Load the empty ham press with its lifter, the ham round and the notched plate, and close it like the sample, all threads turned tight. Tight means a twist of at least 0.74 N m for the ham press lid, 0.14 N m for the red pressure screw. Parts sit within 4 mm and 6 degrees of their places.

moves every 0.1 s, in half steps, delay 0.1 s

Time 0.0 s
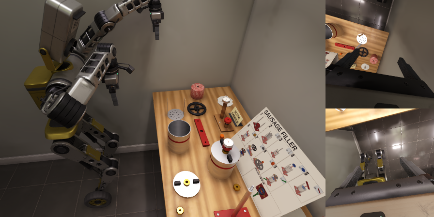C542 R444635418500600500514500401110e428592349 L489604518500600500486500599110e425579500

hold
B500500497
B502500491
B504500482
B506500472
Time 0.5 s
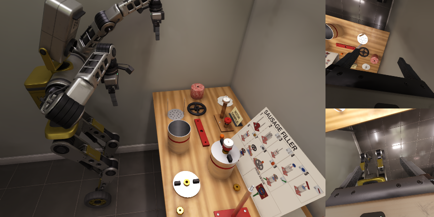C542 R444635416500600500511500401110e426592347 L491604515500600500489500599110e427579498

L501500498 B507500462
R499500497 L501500498 B509500454
L501500496 B511499447
B512499440
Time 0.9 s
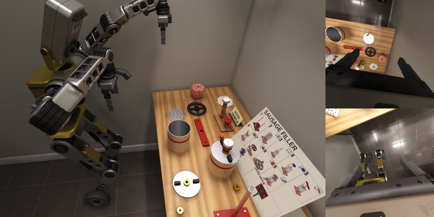C542 R443635406500600500498500400110e416592340 L502604498500600500502500600110e437579490

B513499433
B514499428
B515499424
L501500498 B516499420
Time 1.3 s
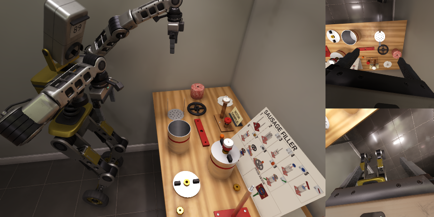C542 R438635393500600500480500402110e403592334 L513604472500600500520500598110e446579479

B516499418
B516499417
B516499417
B516499418
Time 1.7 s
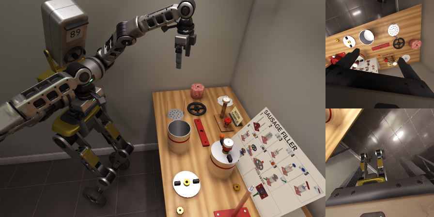C542 R428635375500600500454500411110e375592328 L522604431500600500546500589110e460579453

B516498421
B515499424
B514499428
B513499433
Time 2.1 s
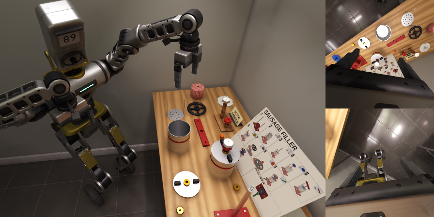C542 R416635363500600500435500424110e353592329 L520604396500600500565500576110e465579432

B512499439
B511500446
L501500503 B509500454
B507500463
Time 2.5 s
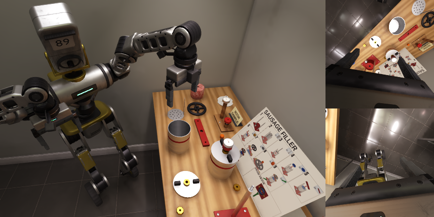C542 R405635356500600500423500436110e338592333 L513604371500600500577500564110e465579416

B505500472
B504500481
R502500501 L501500503 B502500490
hold
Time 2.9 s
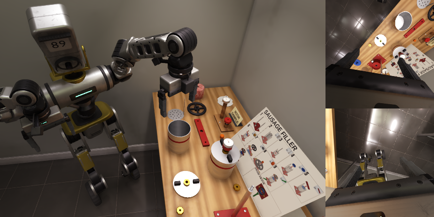C542 R401635354500600500419500441110e333592335 L510604363500600500581500559110e464579410

hold
hold
hold
L501502503
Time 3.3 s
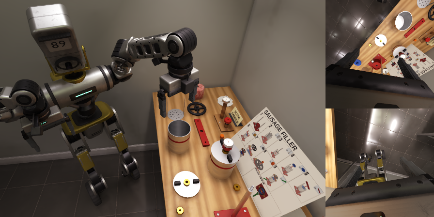C542 R401635354500600500420500441110e333592335 L510604363500600500580500559110e464579410

L503508514
L510516530500498500500e467490497
L517528554
L523540576500496500500e450476512
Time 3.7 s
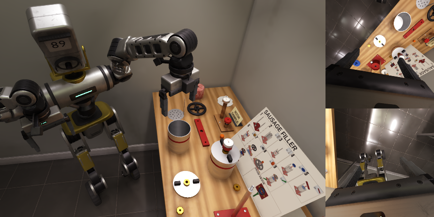C542 R401635354500600500419500441110e333592335 L512608369500600500580500560110e457576410

L526546590500496500500e460474520
L527550595500496500500e470478520
L527552595502496501500e481484516
L529552595503494499500e490490509
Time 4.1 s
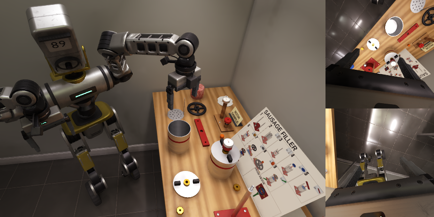C542 R401635354500600500419500441110e333592335 L518618389500600500578501562110e451571414

L529550595e499494508
L529550594500496500500e508492512
L529550594500494500500e517490516
L529550595e525490519
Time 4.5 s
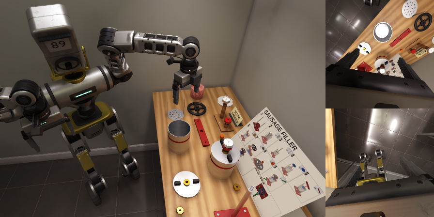C542 R401635354500600500419500441110e333592335 L524629409500600499576500565110e452570417

L527550595502496501500e530490521
L527552593500496500500e536498512
L529552594501494498500e543506504
L529550595503494499500
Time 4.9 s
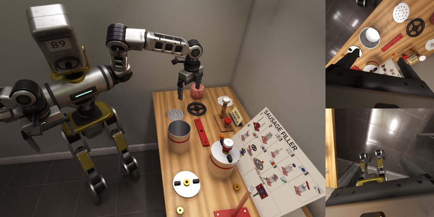C542 R401635354500600500419500441110e333592335 L530640429500600499574500567110e460569420

L527550595502496501500e556508516
L527552595500496500500e561514516
L529550594501496498500e563512525
L529550594501496498500e566508539
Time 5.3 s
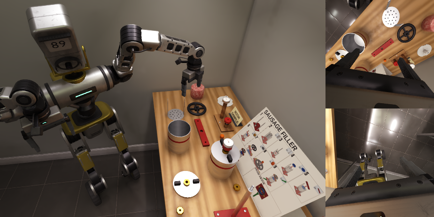C542 R401635354500600500419500441110e333592335 L536651450500600500572500570110e473571425

L529550594500496500500e567508548
L529550594502494501500e566514555
L529550594
L527550595501496498500
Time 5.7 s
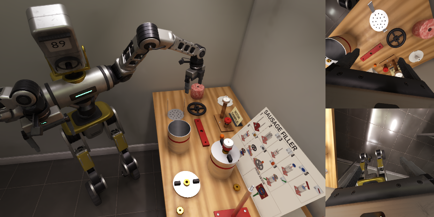C542 R401635354500600500419500441110e333592335 L542662470499600500569500572110e487574436

L527550595501494498500
L529552594e563542551
L529552594500496500500e560548554
L529550594500496500500e553548566
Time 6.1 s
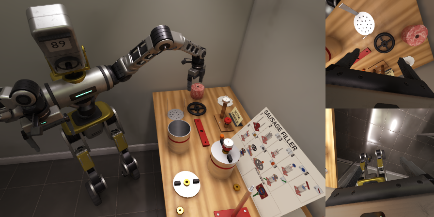C542 R401635354500600500419500441110e333592335 L548673490500600500567500574110e501582449

L527550593501496498500
L527550595501496498500
L529550594500494500500
L529552594
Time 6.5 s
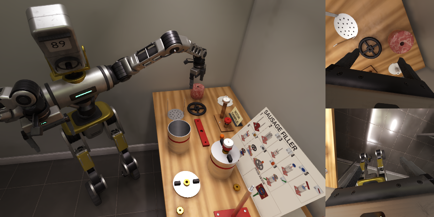C542 R401635354500600500419500441110e333592335 L554683510500600500564501576110e510594465

L527554588501496498500
L523554578501496498500e513566576
L516548547e504548553
L507538520
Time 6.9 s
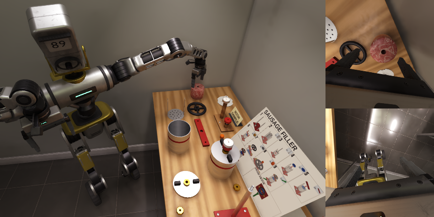C542 R401635354500600500419500441110e333592335 L558694525499600499563501578110e513605478

L503520503
hold
hold
hold
hold
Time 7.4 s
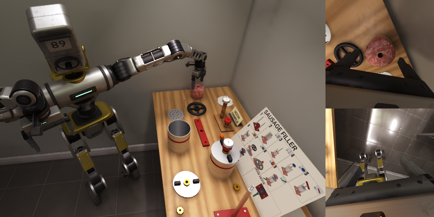C542 R401635354500600500419500441110e333592335 L559697526500600500563500578110e514609481

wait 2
L507510499
L512522498e508528497
L509536499
L504542500
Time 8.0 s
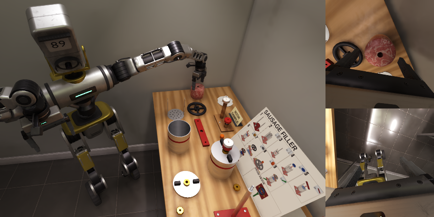C542 R401635354500600500420500441110e333591335 L560699526500600500563500578110e514612481

L500540500
L500532500
L500518500
L500506500500500500497
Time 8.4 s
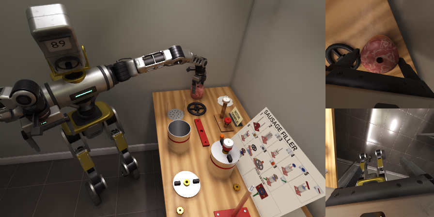C542 R401635354500600500419500441110e333591335 L561708526500600500563500578110e515618483

hold
L500502500500500500497
hold
L500500500500500500497
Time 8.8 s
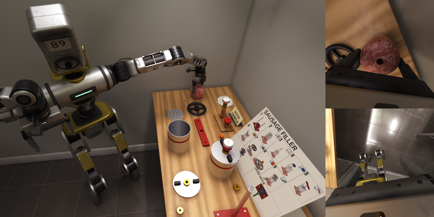C542 R401635354500600500419500441110e333591335 L561709526500600500563500578104e515618483

hold
L500500500500500500497
hold
L500500500500500500497
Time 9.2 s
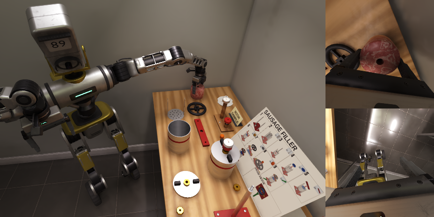C542 R401635354500600500419500441110e333591335 L561709526500600500563500578097e515618483

hold
L500500500500500500497
hold
L500498500
L500484500
L500466500
L501434498
L499404497e494446476
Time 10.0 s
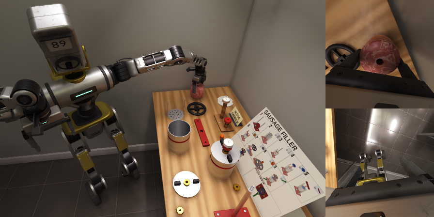C542 R402635354500600500419500441110e333591335 L561705526500600499562500578097e515614481

L495388496502496501500e490436472
L484392491502492501500
L460406482500484500500
L436422470500476500500
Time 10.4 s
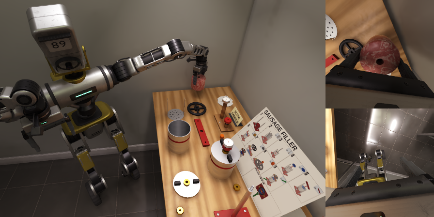C542 R402635354500600500419500441110e333592335 L558683525500600500559500581097e512600473

L421440462502470501500e472428431
L412454456502466501500e467434431
L408462455500464500500
L408464455500464500500
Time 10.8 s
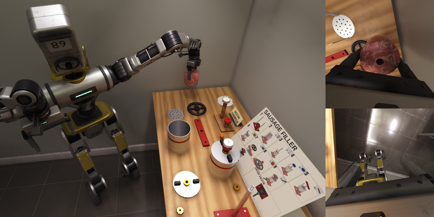C542 R402635354500600500419500441110e333592335 L541672517500600501539499592097e505586458

L408468455499464502500
L408474455499464502500e464470440
L409484457499464502500e464476445
L417492460500466500500e468484451
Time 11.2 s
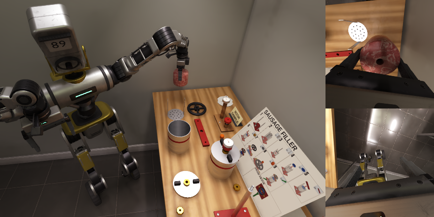C542 R402635354500600500419500441110e333591335 L522666507501600500514500599097e497579445

L435498470501474503500e478492463
L458502481501484503500e487498478
L480502490499492502500
hold
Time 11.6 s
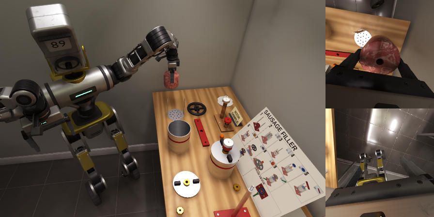C542 R401635354500600500419500441110e333591335 L511666502500600500498500600097e494578439

hold
hold
hold
L503498486
L510500470
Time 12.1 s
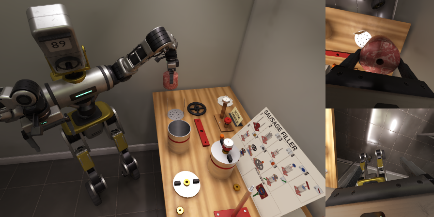C542 R401635354500600500419500441110e333592335 L510666501500600500496500600097e494578438

L518504445
L524508423
L528508414e470514434
L527510416e470516441
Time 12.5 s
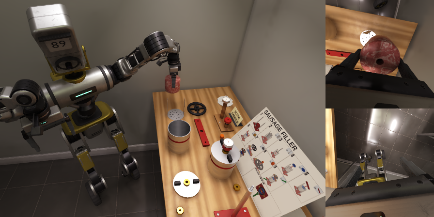C542 R402635354500600500419500441110e333592335 L514668488500600500496500600097e490581426

L519520436e481516460
L511532461e497516480
L504540484e512516496
L501546496500498500500e521516506
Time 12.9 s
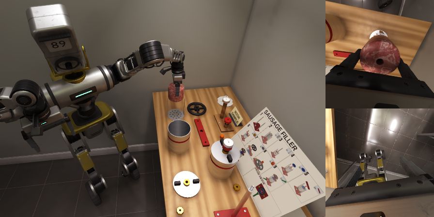C542 R401635354500600500419500441110e333592335 L518674476500600500496500600097e488585421

L500552500
L500560500
L497566501
L499570502
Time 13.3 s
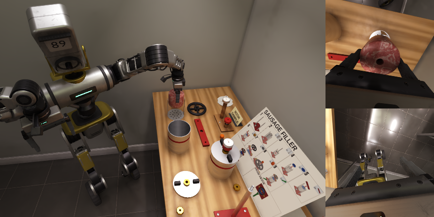C542 R401635354500600500419500441110e333592335 L518685476500600500495500600097e493589423

L500570500
L500566500e533530524
L498550499
L498534499
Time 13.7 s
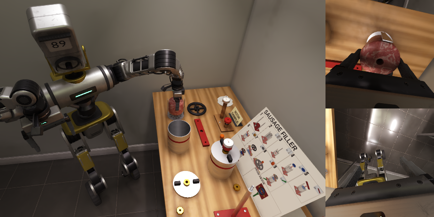C542 R402635354500600500419500441110e333592335 L518703476500600500495500600097e503597428

L498520499
L500514500
hold
hold
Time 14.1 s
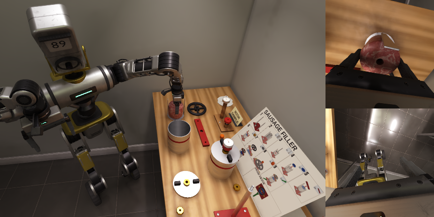C542 R401635354500600500419500441110e333592335 L518708476500600500495500600098e505600429

hold
L498498499
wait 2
L500500500500500500512
hold
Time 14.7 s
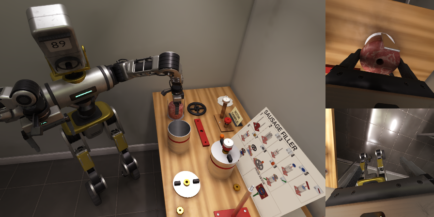C542 R401635354500600500419500441110e333592335 L518708476500600500495500600097e505600429

hold
hold
hold
L498490499
L498478499
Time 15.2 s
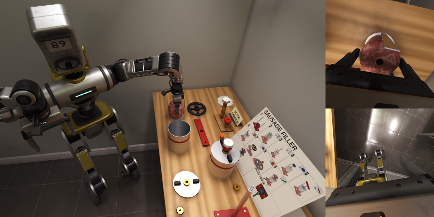C542 R401635354500600500419500441110e333592335 L518708476500600500495500600109e505600429

L498462499
L497450501
L498456499
L498470499
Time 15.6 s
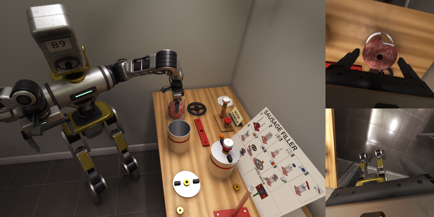C542 R401635354500600500419500441110e333592335 L518699476500600500496500600109e500594426

L500486500
hold
hold
L500500500501500498460
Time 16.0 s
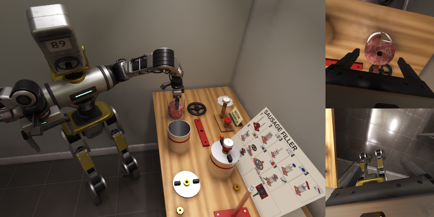C542 R401635354500600500419500441110e333592335 L517697476500600500495500600109e499593426

L500500500501500498460
L500500500500500500464
hold
L500500500500494500500
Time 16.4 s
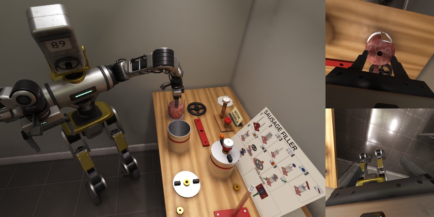C542 R401635354500600500419500441110e333592335 L517697476500600500495500600065e499593426

L500500500500458500500e501502498
L500500500500418500500
L500500500500396500500
L501500498498392499500
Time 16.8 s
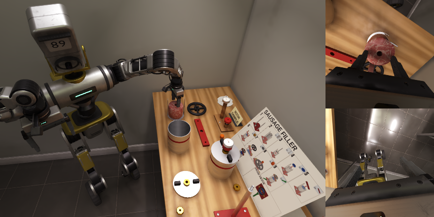C542 R401635354500600500419500441110e333591335 L517697476500600501448500586065e499596423

L500500500498394499500e500512489
L500500500500394500500
L500500500500392500500
L502500501500400500500e500510494
